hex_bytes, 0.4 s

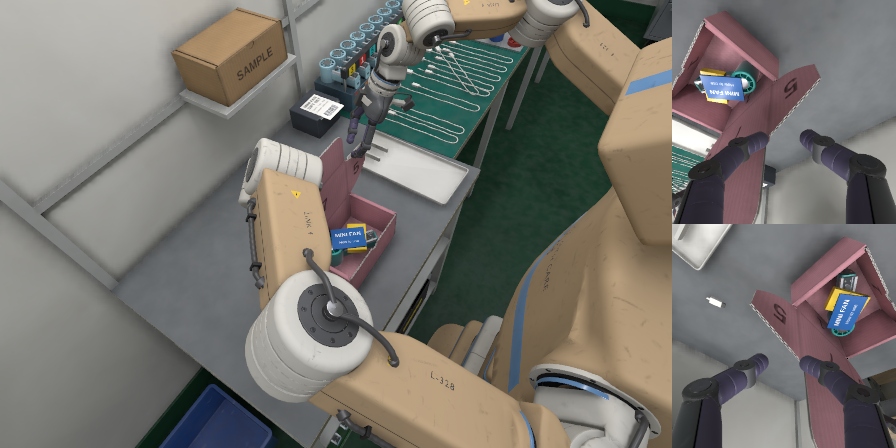R -4 608 646, -40 91 -8, 19 0 -98, 29, tips 0 -23 146, 0 23 147. L -138 608 441, -8 91 40, -98 1 -21, 30, tips 0 23 146, 0 -23 147. Base. Camera 1644, -6 81 58, 100 7 0

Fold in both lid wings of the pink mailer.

8007FB8048047FA7FAC4180080080080080080080381480B800800800C2D800800800800800800800800800
